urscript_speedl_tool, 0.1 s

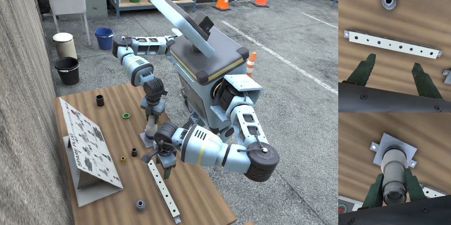R -19 805 820, 0 100 0, 90 0 -44, 35. L 38 783 519, -1 100 0, -43 0 90, 67. Base. Camera 954, 6 67 74, 100 -8 0

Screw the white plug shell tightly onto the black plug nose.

speedl(in_tool([0.000, 0.000, 0.000, 0.00, -0.01, 2.03]), a=5) # right
rq_move(255) # right
speedl(in_tool([0.000, 0.000, 0.000, 0.00, 0.00, 0.00]), a=5) # left
rq_move(99) # left
set_base([0.000, 0.000, 0.00])
